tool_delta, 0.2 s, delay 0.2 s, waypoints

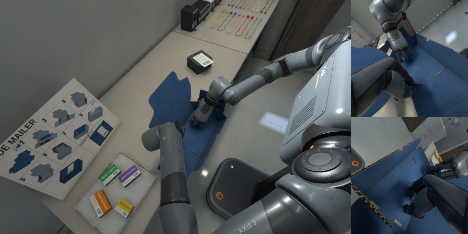R 93 739 467, -19 93 33, -52 19 -83, 22, tips 17 28 123, 25 67 125, 6 66 125, -14 66 121. L -15 706 331, 2 100 0, -54 1 -84, 0, tips 17 -33 123, 23 -45 123, 6 -49 124, -13 -52 122. Base. Camera 1565, -3 84 55, 100 4 0

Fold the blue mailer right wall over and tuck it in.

R507502511502500499514t500500500i502526501m500500500r500500500 L509502512499475500500t504472488i499515493m500507496r501506497 B500500499
